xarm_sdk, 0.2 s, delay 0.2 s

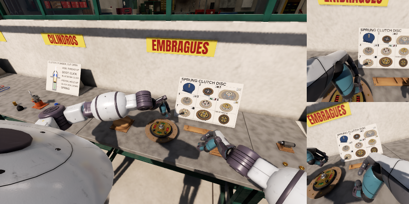R 625 -288 121, 27 65 -71, 92 -39 0, 8, tips 24 38 133, 26 78 136, 8 54 93. L 792 -103 139, 8 -52 -85, -99 -17 1, 1, tips 25 -42 133, 28 -72 136, 9 -56 78. Base. Camera 113 -175 704, 80 20 -57, 23 -97 -2
right.set_servo_cartesian([624.7, -288.5, 120.5, 179.8, -44.9, 67.5])
right.set_gripper_position(59)
right.move_thumb(24.3, 37.6, 133.1)
right.move_index(26.1, 78.3, 135.8)
right.move_middle(8.4, 54.2, 92.7)
left.set_servo_cartesian([791.9, -102.7, 138.8, 179.5, -31.8, -79.8])
left.set_gripper_position(7)
left.move_thumb(24.5, -42.4, 133.4)
left.move_index(27.6, -71.8, 136.1)
left.move_middle(8.9, -55.7, 78.5)
base.move(0.0, 0.0, 0.0)

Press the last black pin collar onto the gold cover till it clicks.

right.set_servo_cartesian([625.1, -288.5, 120.4, 179.8, -44.8, 67.4])
right.set_gripper_position(58)
right.move_thumb(24.4, 37.0, 133.1)
right.move_index(25.9, 78.0, 135.7)
right.move_middle(8.4, 54.3, 92.9)
left.set_servo_cartesian([782.9, -104.1, 98.6, 178.7, -31.9, -80.6])
left.set_gripper_position(0)
left.move_thumb(25.0, -46.3, 132.1)
left.move_index(28.3, -67.1, 133.9)
left.move_middle(8.9, -55.2, 79.1)
base.move(0.0, -0.1, 0.0)
